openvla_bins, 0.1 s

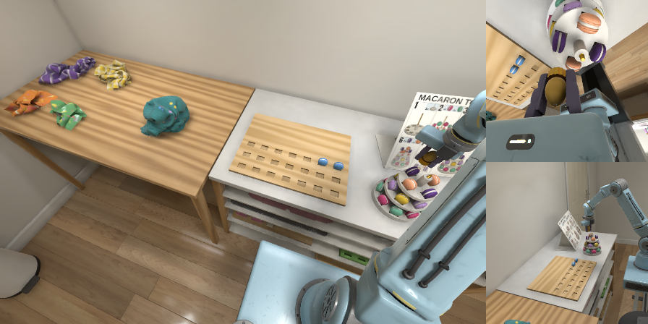R 551 2 601, 0 58 81, 62 64 -46, 26. Base. Camera 712, 0 -57 -82

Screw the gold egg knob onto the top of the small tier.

134 134 121 128 137 140 0 128 128 128
